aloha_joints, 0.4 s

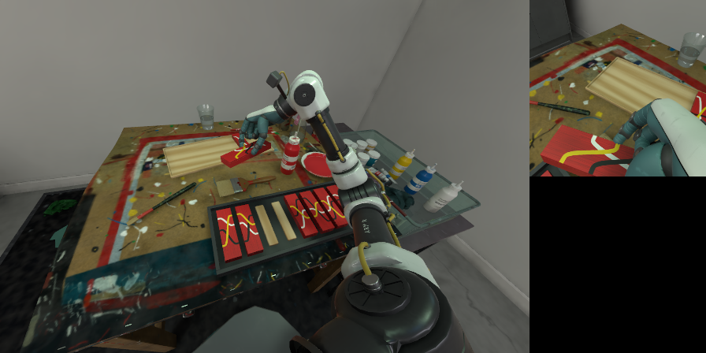R joints 46 58 112 88 -97 40, 484 -316 202, -18 51 -84, 98 10 -15, 25, tips 16 19 124, 16 73 125, 6 45 63, -10 42 56, -22 42 51. Torso joints 211. Base. Head -39 37. Camera 127 -57 510, 52 -50 -69, -62 -78 10
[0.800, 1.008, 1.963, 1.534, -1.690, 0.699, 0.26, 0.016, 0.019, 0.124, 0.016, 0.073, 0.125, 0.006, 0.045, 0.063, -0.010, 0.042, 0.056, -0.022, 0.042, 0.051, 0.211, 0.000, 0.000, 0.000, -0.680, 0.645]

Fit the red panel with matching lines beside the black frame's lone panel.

[0.660, 1.087, 1.968, 1.895, -1.761, 0.211, 0.11, 0.017, 0.038, 0.120, 0.017, 0.054, 0.120, 0.006, 0.045, 0.063, -0.010, 0.043, 0.056, -0.022, 0.042, 0.051, 0.211, 0.000, 0.000, 0.000, -0.679, 0.645]
